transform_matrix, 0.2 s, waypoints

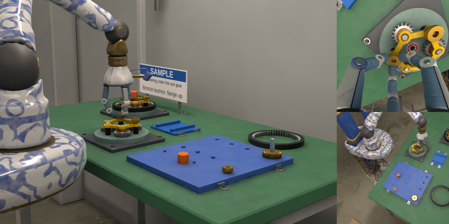R 471 198 895, 1 0 -100, -94 -34 -1, 19, tips 0 -17 146, 17 11 145, -14 7 146. Base. Camera -350 -1003 1223, 63 74 -22, 76 -65 0
matrix: 0.337 -0.941 0.012 0.471 -0.941 -0.337 -0.002 0.198 0.006 -0.010 -1.000 0.895; gripper: 0.019; thumb: 0.000 -0.017 0.146; index: 0.017 0.011 0.145; middle: -0.014 0.007 0.146
base: 0.000 0.000 0.000

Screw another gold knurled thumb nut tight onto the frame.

matrix: 0.187 -0.982 0.014 0.470 -0.982 -0.187 -0.002 0.196 0.005 -0.013 -1.000 0.896; gripper: 0.005; thumb: 0.000 0.006 0.133; index: -0.007 -0.006 0.129; middle: 0.012 -0.007 0.127
